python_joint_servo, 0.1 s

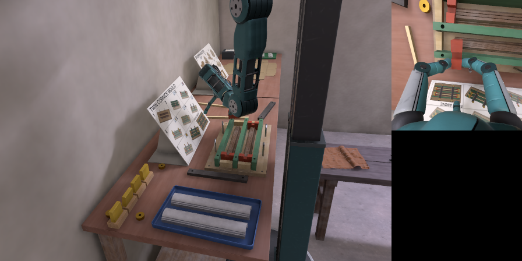R joints 47 0 110 -47 -94 -125, 205 -293 125, -19 -7 -98, 42 89 -14, 85, tips 0 -18 152, 16 9 153, -100 57 133. Torso joints 829. Base. Camera -6 945 701, 26 -84 -47, -96 -26 -8
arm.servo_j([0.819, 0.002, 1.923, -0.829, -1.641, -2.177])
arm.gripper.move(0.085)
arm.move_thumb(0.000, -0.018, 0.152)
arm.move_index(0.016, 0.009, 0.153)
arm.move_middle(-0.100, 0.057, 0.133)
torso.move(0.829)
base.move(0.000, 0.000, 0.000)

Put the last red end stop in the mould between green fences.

arm.servo_j([0.889, 0.047, 1.794, -0.856, -1.581, -2.096])
arm.gripper.move(0.070)
arm.move_thumb(0.000, -0.013, 0.150)
arm.move_index(0.006, 0.004, 0.148)
arm.move_middle(-0.100, 0.058, 0.133)
